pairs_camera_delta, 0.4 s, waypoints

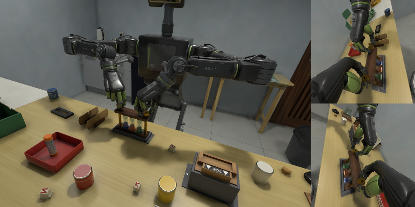R -159 0 663, -6 87 48, 49 45 -75, 18, tips 15 30 124, 25 62 126, 7 64 125, -10 43 56, -22 42 51. L -39 33 619, -6 87 50, 97 -5 22, 18, tips 16 -30 125, 24 -63 126, 6 -63 125, -10 -43 56, -22 -42 51. Base. Camera 466, 7 -88 -48

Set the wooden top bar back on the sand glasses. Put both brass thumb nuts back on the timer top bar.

R: position x=+0 y=-1 z=-1 rotation rx=+0.1 ry=+0.1 rz=+0.2 grip=-14 thumb thumb_x=+2 thumb_y=+16 thumb_z=-5 index index_x=-2 index_y=-9 index_z=-3 middle middle_x=+0 middle_y=-6 middle_z=-2 ring ring_x=+0 ring_y=+0 ring_z=+0 little little_x=+0 little_y=+0 little_z=+0 | L: position x=-1 y=-2 z=-1 grip=-14 thumb thumb_x=+1 thumb_y=-15 thumb_z=-5 index index_x=-2 index_y=+9 index_z=-3 middle middle_x=+1 middle_y=+6 middle_z=-3 ring ring_x=+1 ring_y=+1 ring_z=+0 little little_x=+0 little_y=+0 little_z=+0 | base forward=+1 left=+1 turn_left=+0.0
